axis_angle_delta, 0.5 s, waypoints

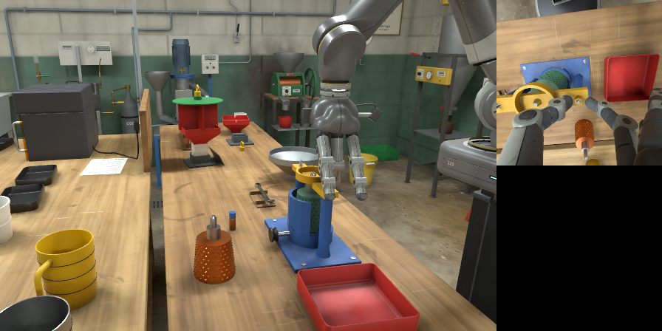R 525 -32 203, 0 0 -100, 31 95 0, 21, tips 0 -24 176, 30 121 160, 0 21 178, -30 121 160. Camera 982 648 486, -35 -89 -30, -93 37 0

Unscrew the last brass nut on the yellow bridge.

position: 0.0 0.0 0.0; rotation: 0.00 0.00 -1.00 59.1; gripper: 2.2; thumb: 0.0 0.1 0.0; index: 0.0 0.3 -0.3; middle: 0.0 0.0 0.0; ring: 0.0 0.3 -0.3
